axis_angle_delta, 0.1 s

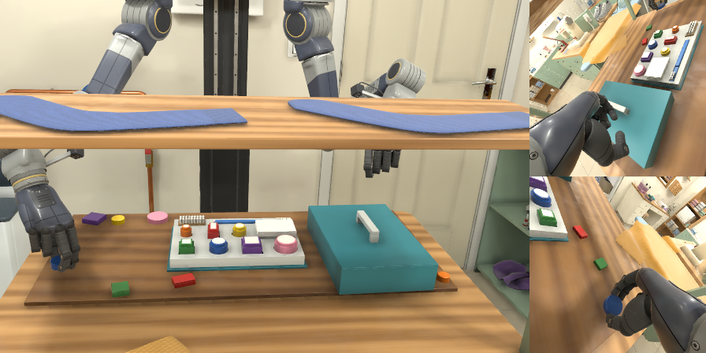R 624 -328 59, 0 0 -100, 79 62 0, 31, tips 15 22 124, 24 68 126, 6 68 125, -10 40 61, -21 39 55. L 455 309 152, 0 0 -100, -82 58 0, 11, tips 18 -28 107, 17 -66 108, 6 -44 74, -10 -40 66, -21 -39 60. Base. Camera 1468 -67 541, -93 12 -35, 11 99 4

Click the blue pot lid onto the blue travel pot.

right position: -1.0 4.5 1.5; rotation: 0.00 0.02 -1.00 2.5; gripper: 1.6; thumb: 0.1 1.2 -0.2; index: -0.1 -0.7 -0.1; middle: 0.0 -0.6 -0.2; ring: 0.0 0.0 -0.3; little: 0.0 0.0 -0.2
left position: 0.0 0.0 0.0; gripper: 1.2; thumb: 0.0 0.0 0.0; index: 0.0 0.0 0.0; middle: 0.0 0.0 0.0; ring: 0.0 0.0 -0.1; little: 0.0 0.0 0.0
base: 0.0 0.0 0.0
